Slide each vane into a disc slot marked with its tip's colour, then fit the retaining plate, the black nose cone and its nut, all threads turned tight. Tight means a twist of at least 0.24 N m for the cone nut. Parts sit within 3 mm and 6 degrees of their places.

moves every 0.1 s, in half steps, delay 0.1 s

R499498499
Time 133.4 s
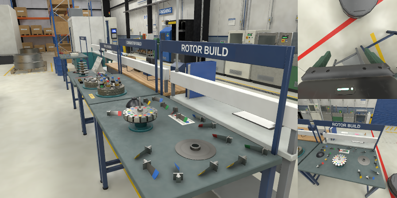C517 R717622382500600500400500506110e678502325

B500501500
B500505499
B501510498
B501514496
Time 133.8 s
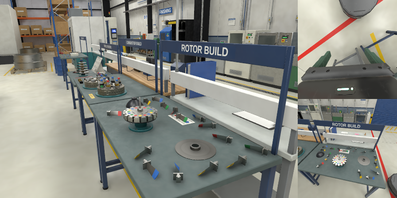C517 R716622382500600500400500506110e677502325

B501519495
B502524495
B502528494
B502532492
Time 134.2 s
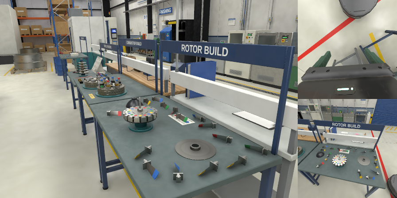C517 R709622383500600500400500508110e670502326

B503537491
B503541491
B503545490
B504548488
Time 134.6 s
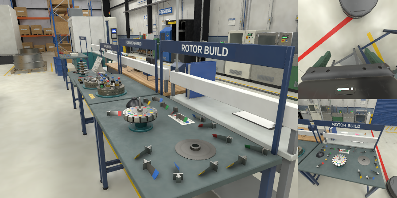C517 R696622384500600500401500510110e656502328

B504552487
B504555487
B504559487
B505561486
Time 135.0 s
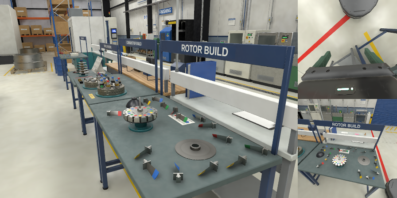C517 R677622385500600500401500514110e636502331

B505564485
R499500499 B506566484
B506569484
B506571484
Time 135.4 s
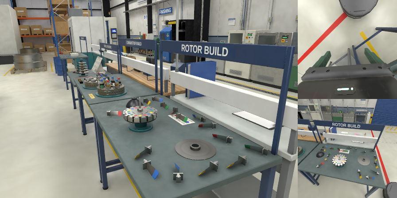C517 R655622389500600500402500519110e612502336

B505572483
B506573482
B506574482
B506575483
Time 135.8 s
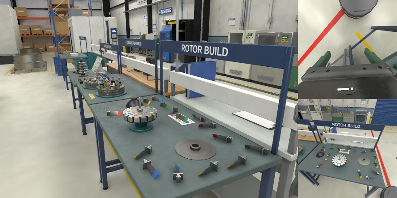C517 R630622394500600500403500524110e585502343

B506576483
B506576482
B506575482
B506574483
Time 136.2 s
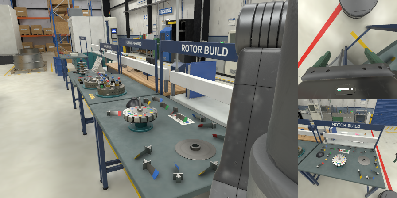C517 R604622400500600500404500529110e556502352

B506574483
B506573483
B506572483
B506570483
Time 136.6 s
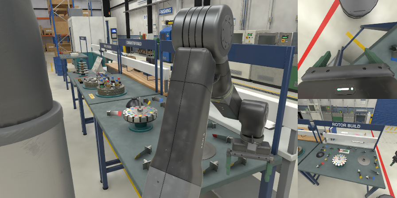C517 R579622408500600500406500534110e529502363

B505568484
B505566485
B505563485
B505560485
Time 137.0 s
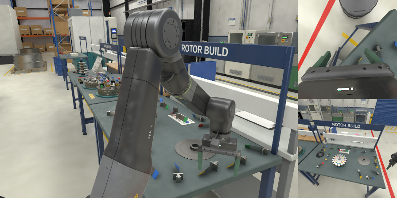C517 R557622416500600500408500538110e504502373

B505558486
B504555488
B504551489
B503547489
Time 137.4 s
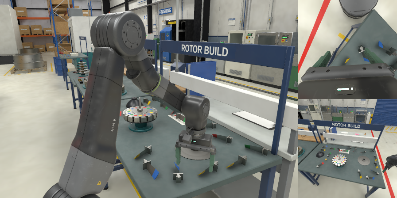C517 R538622424500600500409500542110e484502383

B503543489
B503539490
B503536492
B502532493
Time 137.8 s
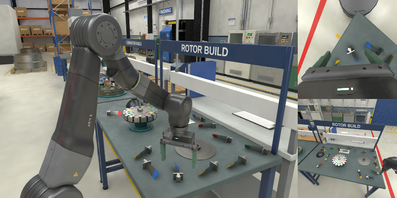C517 R525622430500600500411500545110e468502392

B502527494
B502522495
B501517496
B501512497
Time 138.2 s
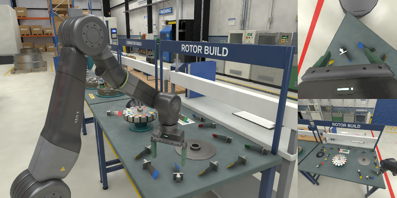C517 R517622434500600500411500546110e459502397

B500508498
B500504499
B503504495
B510508487
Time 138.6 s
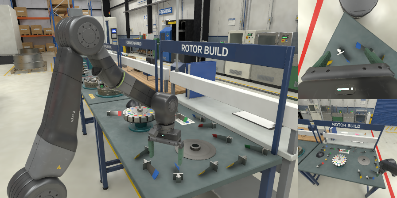C517 R515622435500600500412500547110e456502399

B519515476
B527522466
B534527456
B540531448
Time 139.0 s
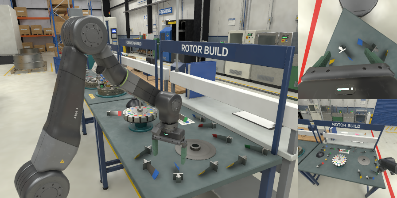C517 R519622438500600500416500554110e457502405

B545535442
B549538437
B552540432
B554541430
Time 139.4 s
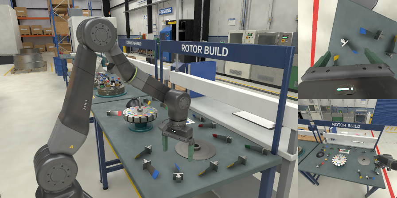C517 R529622443500600500427500568110e461502422

B555541430
B554541431
B552539433
B548537437
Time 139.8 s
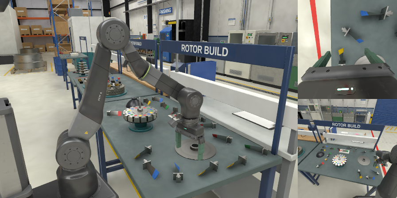C517 R541622448500600500443500582110e471502440

B543533444
B537529451
B531525459
B524520468
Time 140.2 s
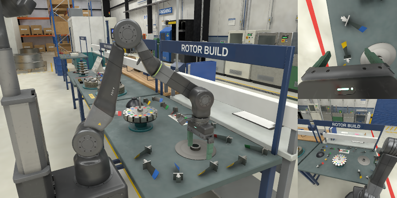C517 R552622449500600500457500590110e481502454

B516514479
B508507489
hold
hold
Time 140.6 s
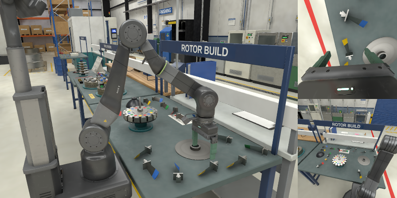C517 R555622449500600500462500592110e486502459

hold
hold
hold
hold
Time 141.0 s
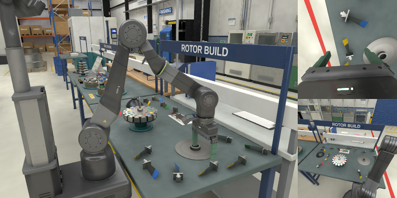C517 R555622449500600500462500592110e486502459

R500498500500498500460
R511500506499490499460
R527502513499478499460
R551504526496460499500
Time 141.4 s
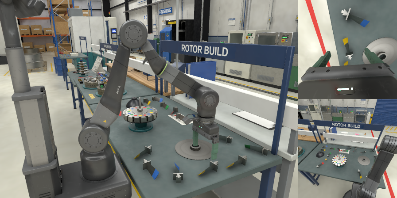C517 R557623450500600500457500590110e487503459

R573504534493442496460
R596506545493426493460
R612508553493414490460
R620510555494408489500
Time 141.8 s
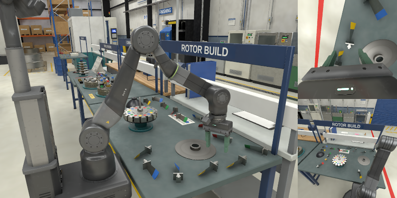C517 R575624457504600496421506561070e497508463

R620510558497406489500
R620512558499406487500
R620512561501406487500
R620512561504408487500
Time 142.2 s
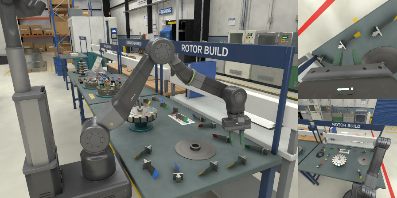C517 R601627470514599500401514495030e511519469

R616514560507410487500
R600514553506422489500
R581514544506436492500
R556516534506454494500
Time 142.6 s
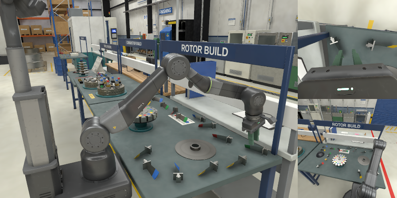C517 R625630481517598513423522440030e527536472

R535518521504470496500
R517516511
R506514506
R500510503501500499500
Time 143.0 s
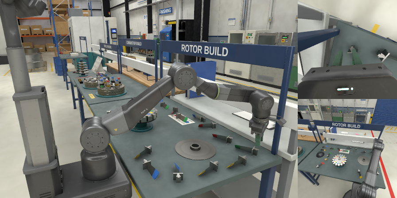C517 R632634485516597519436524427030e534546473

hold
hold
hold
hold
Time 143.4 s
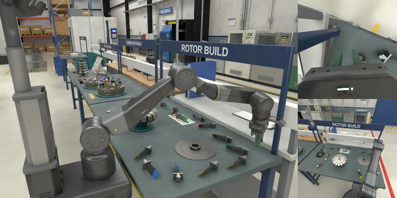C517 R632635486516597519437525427030e535547473

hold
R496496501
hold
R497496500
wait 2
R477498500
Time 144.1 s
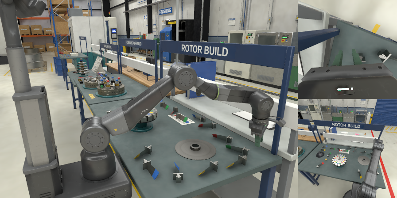C517 R632635486516597519436525427030e534547473

R455498500500498500500
R426496500
R409498500500498500500
R417498501500498500500
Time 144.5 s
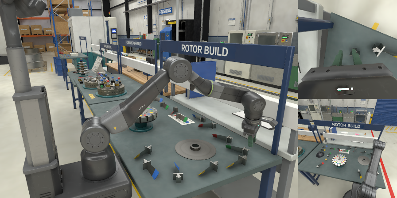C517 R621635486516597520437525426030e529539473

R436498501
R459500498499498501500
R473498499
R486498500
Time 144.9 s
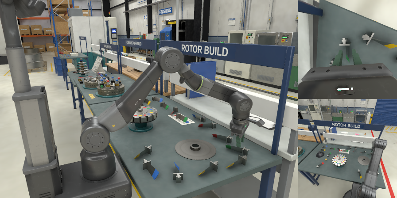C517 R609635486516597519438525425030e521529473

hold
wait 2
R504510507
R511524511
R514542514500502500500
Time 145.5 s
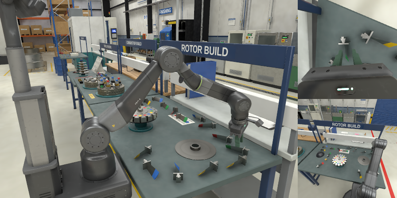C517 R608636486515597519438525425030e521529473

R511550514
R506542511
R503528506
R501512501
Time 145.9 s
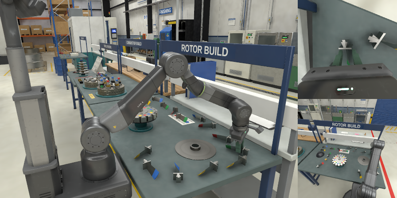C517 R611645489515597519437524426030e525535475

hold
R497498500
R497498500501500499470
hold
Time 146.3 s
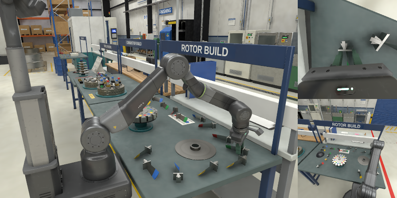C517 R611647489515597519438525426030e526536476

hold
hold
hold
hold
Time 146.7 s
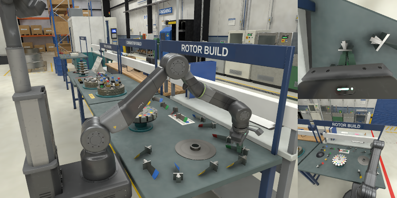C517 R611647490516597520438525426005e526536476

hold
hold
R497480500
R493464504500504500500
R479454518499516499500
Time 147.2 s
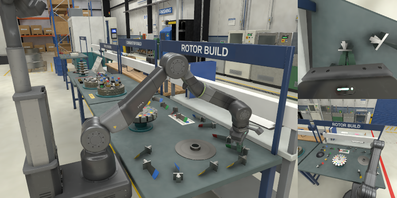C517 R611645490516597520437525426005e526535475

R459458535500530500500
R438456556500544500500
R421458571500558500500
R411460578500564500500
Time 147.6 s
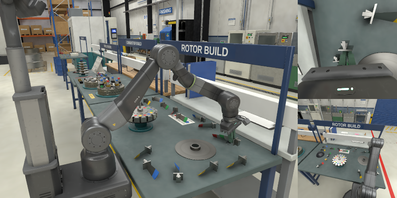C517 R601636499520597515420525445005e516526479

R409464579500566500500
R409466579500568500500
R406468579500570500500
R406468579501570501500
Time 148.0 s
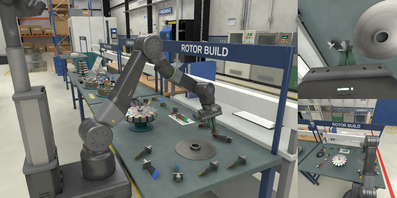C517 R582628516525597503404525490005e500516489

R406470579501570501500
R405470578501570501500
R404470579500570500500
R405470580500570500500
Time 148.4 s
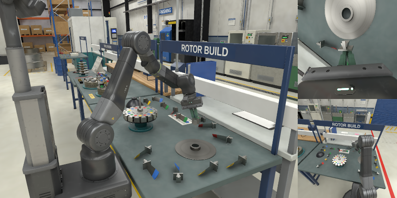C517 R562622534523597490411525539005e487512497

R405474580501570501500
R404474579501570501500
R402474580501570501500
R402476580501570501500
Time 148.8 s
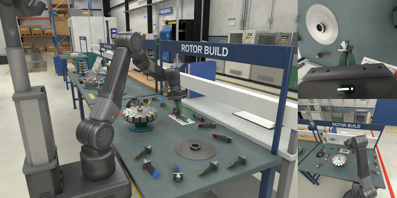C517 R542616552515597480442526577005e478513506

R404480579501570501500
R414484572501562501500
R425490561501552501500
R446500542501538501500
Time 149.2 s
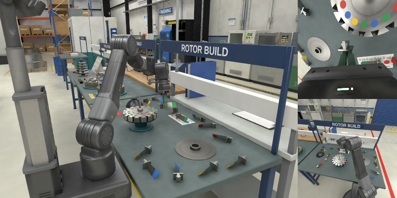C517 R522612569505597475484526595005e471516514

R467508527501526501500
R486514511
R494516503
R499510499
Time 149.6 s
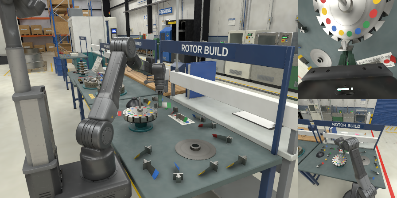C517 R516615574500597475499525597005e470518519

hold
hold
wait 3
R500498494
hold
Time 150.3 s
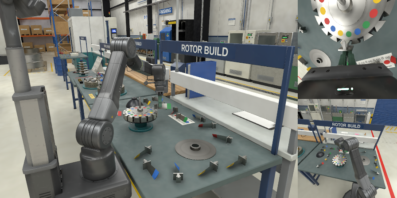C517 R516616574500597475499525597005e470519519

hold
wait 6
R500504500
R503510503
R504512504500500497500
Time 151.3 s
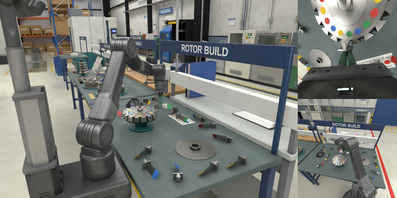C517 R516616574500597475499525597005e470519519

R503512503
R500514500
R500516497
R500522497
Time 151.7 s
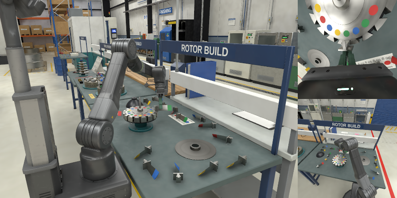C517 R517620575501597475499525597005e471521521

R500526497
R499526499
R497522497
R497512497
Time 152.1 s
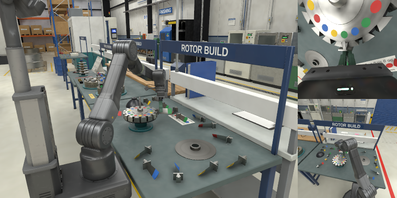C517 R517625575501597475499525597005e471523523

hold
R500498497
hold
R500498497500500500525
hold
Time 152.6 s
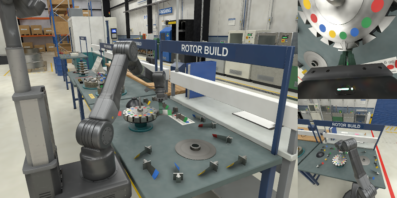C517 R517627575501597475499525597005e472523524

hold
hold
hold
hold
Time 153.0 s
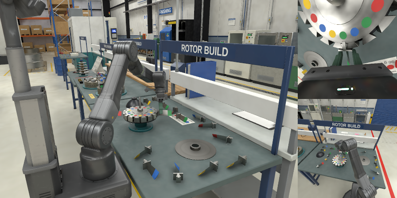C517 R517627575501597475499525597030e472523524

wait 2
R499480499
R500456500
R504424496500506500500
R513402484500514500500
R530396462500530500500
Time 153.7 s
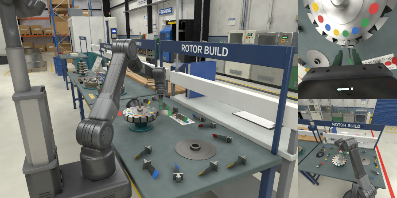C517 R518618575501597475501525597030e471521521

R545406438500544500500
R558426420500556500500
R565442410500562500500
R570456403500564500500
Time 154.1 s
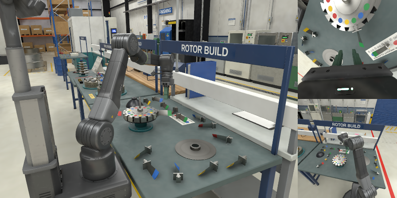C517 R527599563493597476530525592030e474514510

R571466398500566500500
R570476397500568500500
R571484398500566500500
R572488397500566500500
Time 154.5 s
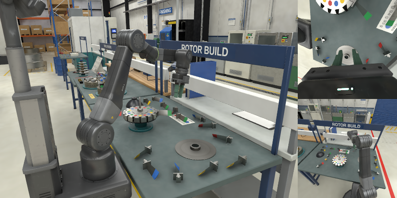C517 R542591542482597483570525567030e481510498

R572492397500568500500
R572496397500568500500
R574500398499566499500
R574504398499566499500
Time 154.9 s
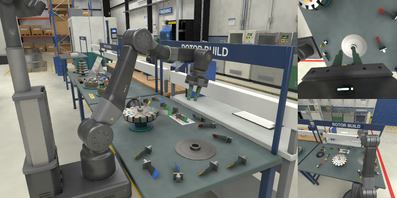C517 R558590520475597494594525524030e490510487

R574508398500566500500
R574512398500566500500
R574518401499566499500
R572528403499566499500
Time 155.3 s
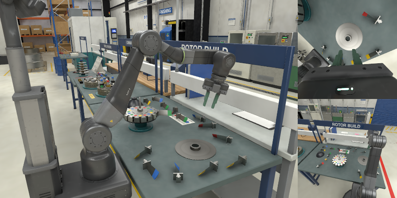C517 R574591498475597506594526476030e500512477

R572538405499564499500
R571552410500562497500
R565564415501558499500
R555580425500552500500
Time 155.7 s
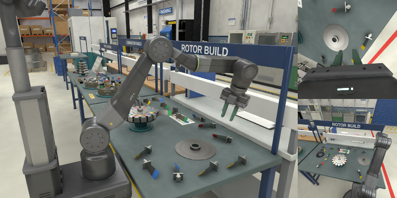C517 R590600477481597517572525435030e511518467

R547596439499544499500
R531604460499530499500
R517602477499518499500
R506582492499510499500
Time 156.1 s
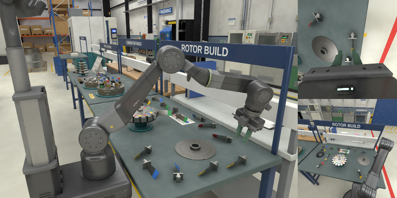C517 R600620464487597522547526415030e522528460

R499558499
R497534503
R496522504
R497510503
